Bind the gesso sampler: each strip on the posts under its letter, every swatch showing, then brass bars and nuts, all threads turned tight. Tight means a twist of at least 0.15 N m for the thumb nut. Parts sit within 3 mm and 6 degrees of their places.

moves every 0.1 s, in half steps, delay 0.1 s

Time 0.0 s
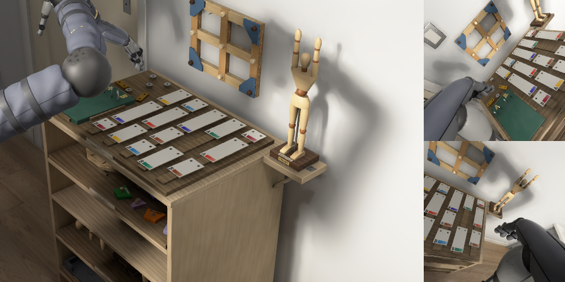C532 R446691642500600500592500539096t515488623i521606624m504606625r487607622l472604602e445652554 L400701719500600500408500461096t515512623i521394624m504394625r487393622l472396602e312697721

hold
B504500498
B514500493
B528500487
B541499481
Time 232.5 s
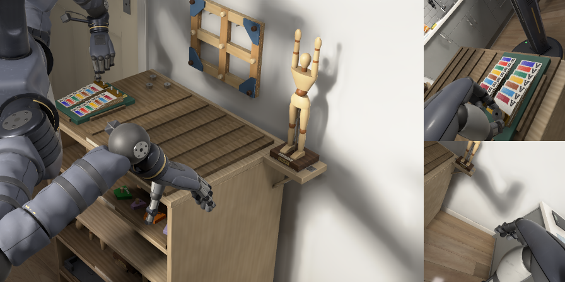C532 R489714530500600500584500554096t515488623i521606624m504606625r487607622l472604602e414693465 L418758761500600500478500598008t514469624i516437625m506455563r489457556l478459551e389659735

L500500500500412500500t500502500i499498500
L500500500500392500500t501503500i500497500
L500500500500388500500e472452475
L500500500502390499500
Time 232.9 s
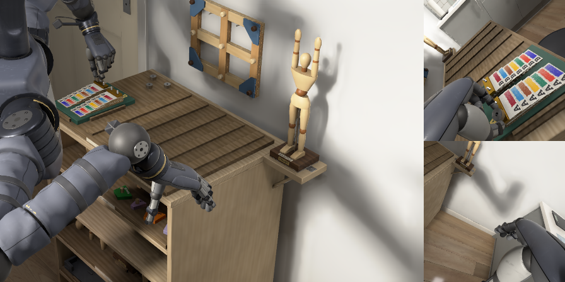C532 R489714530500600500584500554096t515488623i521606624m504606625r487607622l472604602e414693465 L418758762500600500423500564013t514473624i515435625m506455563r489457556l478459551e383651731

L499498502502390499500i500498500m500500501r500500501
L499498502501390498500m500501505r500501502l501502503
L499500502501396498500m500500506r500502506l501502505
L498500499500426500500
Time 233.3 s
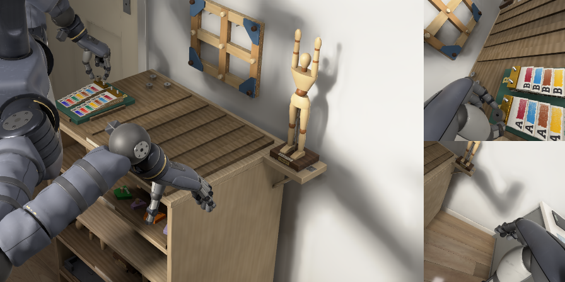C532 R489714530500600500584500554096t515488623i521606624m504606625r487607622l472604602e414693465 L418758762501600501401501487014t515473624i515432625m506456566r490458558l479460553e371644725

L498500499501456502500m500500502r500501504l500500503
L501500502501472502500m500500502r500501503l500500503e462508492
L501500502500474500500m500500502r500501503l500500502
L499500502500474500500m500500502r500500502l500500502
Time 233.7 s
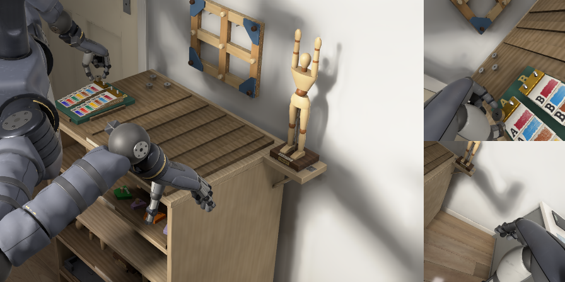C532 R489714530500600500584500554096t515488623i521606624m504606625r487607622l472604602e414693465 L418758762500600500411500454015t515473624i515432625m507456570r490460563l478461558e360646722

L500500500500476500500m500500502r500500502
L499500498500476500500m500500502l501500501
L502500499500474500500t500501501m500500502e440558488
L502500501501456502500e454560493
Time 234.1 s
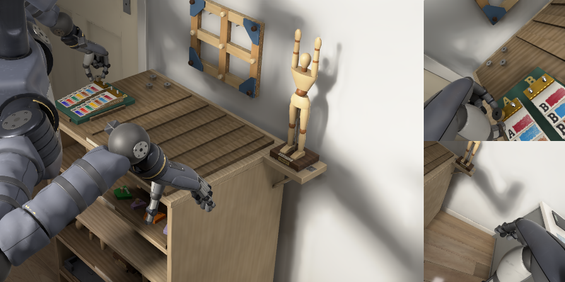C532 R489714530500600500584500554096t515488623i521606624m504606625r487607622l472604602e414693465 L417759762500600500422500437015t515473624i515432625m507456572r490460566l479461559e344659720

L502500499501434502500m500500502
L501496502502420499500
L499496502502406499500e521542527
L500500500500402500500
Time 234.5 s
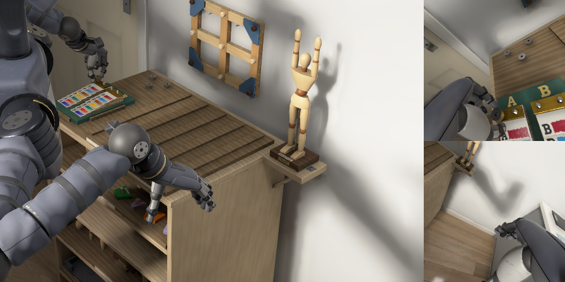C532 R489714530500600500584500554096t515488623i521606624m504606625r487607622l472604602e414693465 L417758762500600500463500407016t515474625i515432625m507456574r490460566l479461559e341671722

L500500500501436502500
hold
L498500501501496502500
hold
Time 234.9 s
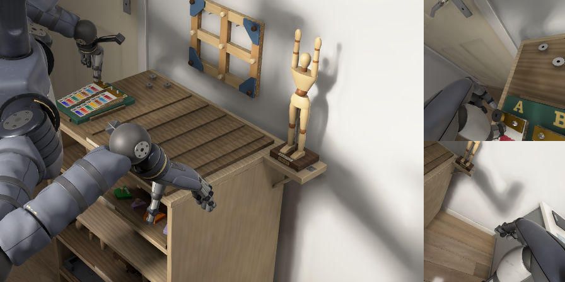C532 R489714530500600500584500554096t515488623i521606624m504606625r487607622l472604602e414693465 L418758762500600500500500400016t515474625i515432625m507456574r490460566l479461559e346674726

hold
hold
hold
Lt501493500i500505500
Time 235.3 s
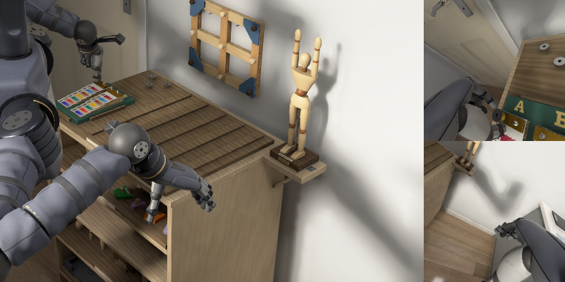C532 R489714530500600500584500554096t515488623i521606624m504606625r487607622l472604602e414693465 L418758762500600500500500400016t515474625i515432625m507456574r490460566l479461559e346674726

hold
L500500500500502500500t500496500i500505500
Lt500500499i500505500
L500500500500502500500t501492498i501505499
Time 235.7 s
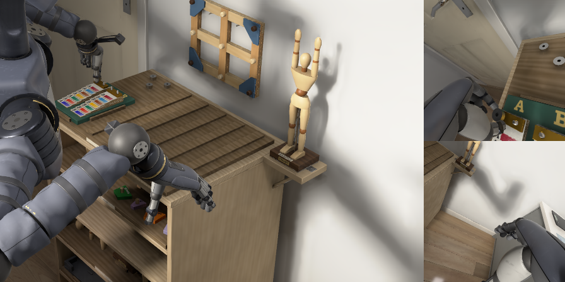C532 R489714529500600500584500554096t515488623i521606624m504606625r487607622l472604602e414693465 L418758762500600500499500400011t515472625i515436626m507456574r490460566l479461559e346674726

L500500500500510500500t502483495i502512496m500500497r500499498l500500498
L500502500500546500500t502476493i503518493r500500497
L501500502500584500500t502477492i503519493m500500497r500500497l501500497
L500500500500592500500m500500497r500500497
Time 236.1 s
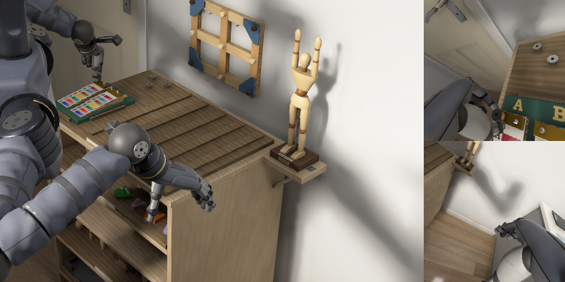C532 R489714530500600500584500554096t515488623i521606624m504606625r487607622l472604602e414693465 L418758762499600500476500403008t515469625i515438625m507456572r490460564l479461557e342669722

L500500500498584499500m500500497r500500497l501499498
L500500500498574499500t500479493m500500497r500500497l500500498
L502500501499554498500t500480493m500500497r500500497l500500498e537444504
L502500499502536499500
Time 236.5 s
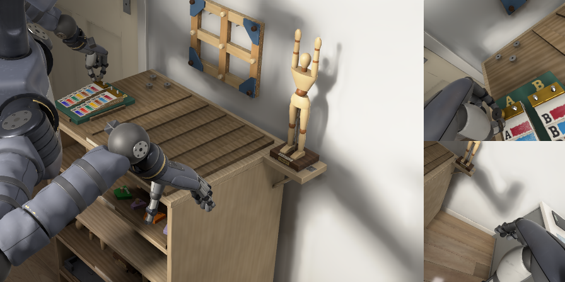C532 R489714530500600500584500554096t515488623i521606624m504606625r487607622l472604602e414693465 L418759762499600500425499434007t516468624i515437625m507456568r490460560l479460555e346657720

L501498502502528499500t500483494i503517494m500500497r500499497l500499498
L501498502500528500500t499485496i503515495m500500497l500499498
L502500501500528500500t498487496i502513496e594446514
L502500501500528500500t498485495i502515495m500499498r500499499l500499499
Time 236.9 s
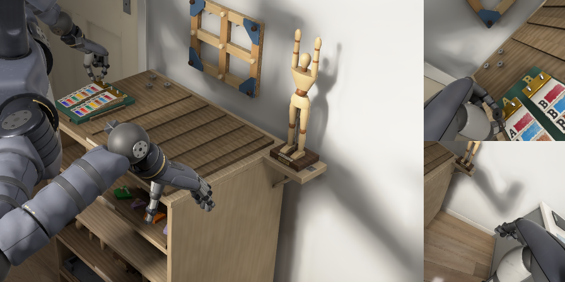C532 R489714530500600500584500554096t515488623i521606624m504606625r487607622l472604602e414693465 L418758762499600501412500452008t517469625i516438625m507456565r490459557l478459552e363645723

L502498499499526498500t499481494i502516494l500499499
L500500500499534498500t500479493i503518493r500498499
L502500501500566500500t499485496i502512496
L504500501500596500500t499488497i502510497
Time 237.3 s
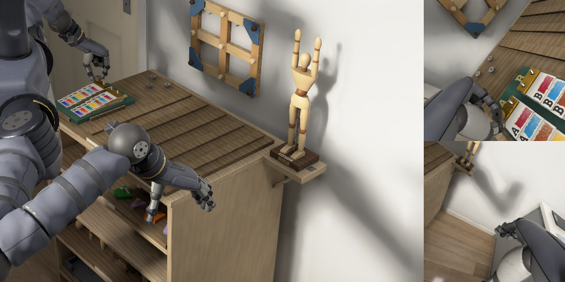C532 R488714530500600500584500554096t515488623i521606624m504606625r487607622l472604602e414693465 L418758762501600501403501477008t516469625i515438625m507455563r490458556l478458551e375643725

L502500499498608501500t499485496i502512496
L499500498498610501500t499482494i502514495
L499500498500610500500t499480494i502516495
L501500498500610500500t500479493i503518494
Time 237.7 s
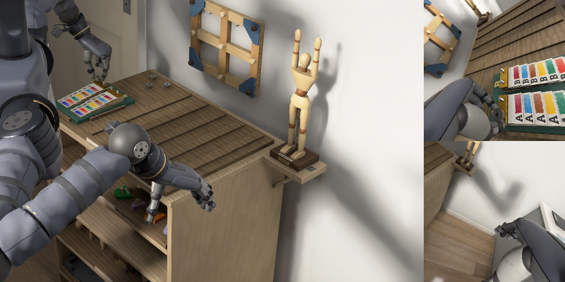C532 R489714530500600500584500554096t515488623i521606624m504606625r487607622l472604602e414693465 L418758762501600500422500563008t515469625i515438625m507455563r490457556l478458551e384652731

L501500498501612502500t500479493i503519493
L499500498501600502500e534536517
L500500500498560501500
hold
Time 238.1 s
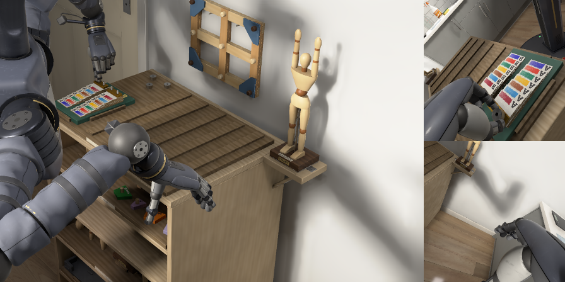C532 R489714530500600500584500554096t515488623i521606624m504606625r487607622l472604602e414693465 L418758761500600500476500597008t515469625i515438625m507455563r490457556l478458551e390659735

Lt500485495i503514495
Lt499490497i501509497m500500499
Lt499493498i501506498
Lt500498500i500502500m499500500
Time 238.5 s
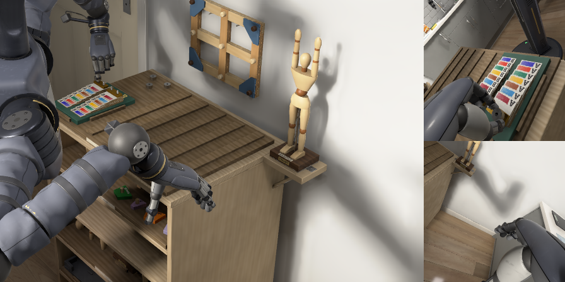C532 R489714530500600500584500554096t515488623i521606624m504606625r487607622l472604602e414693465 L418758761500600500479500598008t515469625i515437625m507455563r490457556l478458551e390660735

L499500498502488499500t500501500i500501500m500500501
L500500500502448499500t500502500i500499500
L500500500500410500500t500503500i500497500
L500500500499392498500t501503500i500496500
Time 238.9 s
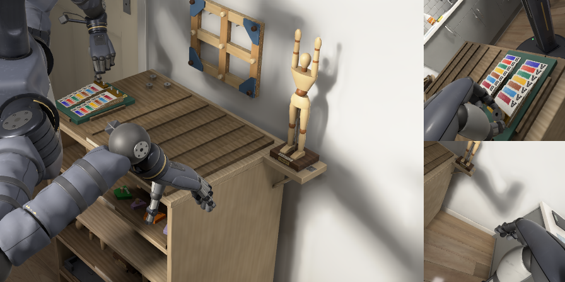C532 R489714530500600500584500554096t515488623i521606624m504606625r487607622l472604602e414693465 L418759761500600500454500589012t514472625i515435626m507455563r490457556l478458551e386656734

L501498502500388500500t501503500i500498500e472452475
L499498502500390500500m500501503r500502502l500501501
L499498502502390499500t500500499m500502507r500502506l501502505
L501498502502390499500m499502508r500500505l500501504
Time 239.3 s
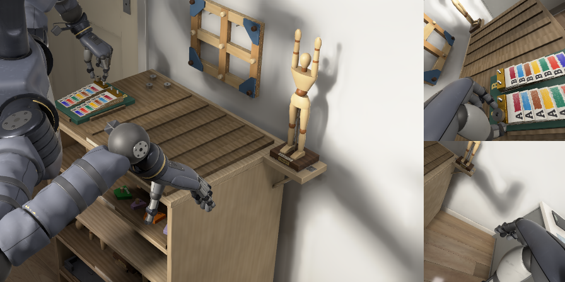C532 R489714530500600500584500554096t515488623i521606624m504606625r487607622l472604602e414693465 L418758762500600500403500526016t515475625i515433626m507455565r490459557l478459552e378646728

L498500501500398500500m499502504r500501503l500501502
L496502499500430500500m500500502r500500502l501502503
L498500501502460499500m500500502r499500503e455504488
L501500502502472499500r499499503
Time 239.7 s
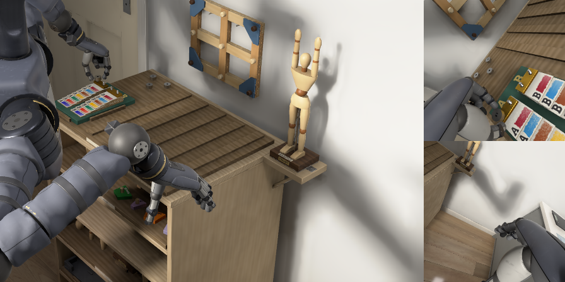C532 R489714529500600500584500554096t515488623i521606624m504606625r487607622l472604602e414693465 L418758762500600500407500463014t515474624i515433626m506457571r490459562l479462557e366644723

L501500502500474500500m500500502r500500502l500500501
L498500501500476500500m500499502r500500502l500499501
L498498499500476500500e413558486
L500500500500476500500r500501501l500499501
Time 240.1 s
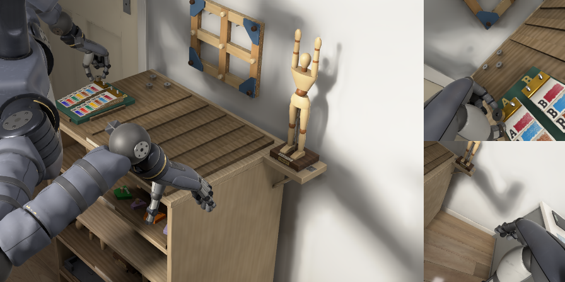C532 R489714530500600500584500554096t515488623i521606624m504606625r487607622l472604602e414693465 L418759762500600500416500446014t515474624i515433626m506457574r490459565l479461558e351652721

L502500501501474502500
L502500499501460502500e458554492
L502500499500438500500
L501498502500420500500
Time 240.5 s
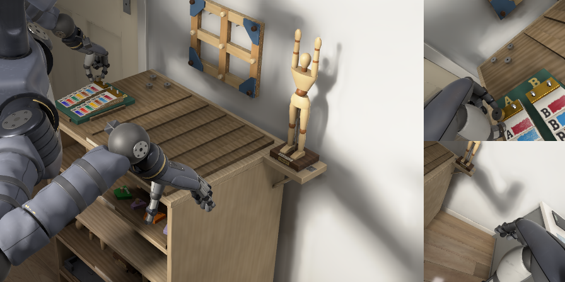C532 R489714530500600500584500554096t515488623i521606624m504606625r487607622l472604602e414693465 L418759761500600500440500420015t515474624i515433626m506457574r490460566l478461559e340665719

L501498502500406500500e519546528
L500500500501400502500
L500500500502432501500
hold
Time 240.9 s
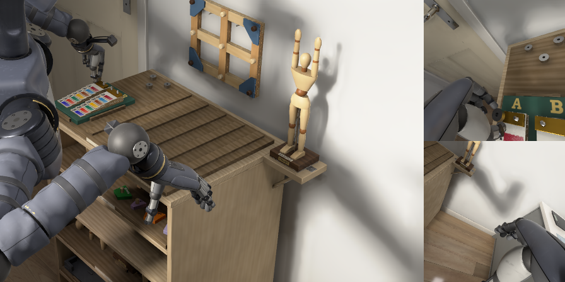C532 R489714530500600500584500554096t515488623i521606624m504606625r487607622l472604602e414693465 L418759762500600500498500400015t515474624i515433626m506457574r490460566l479461559e345674725

hold
hold
L500500500
L502500499498498501500
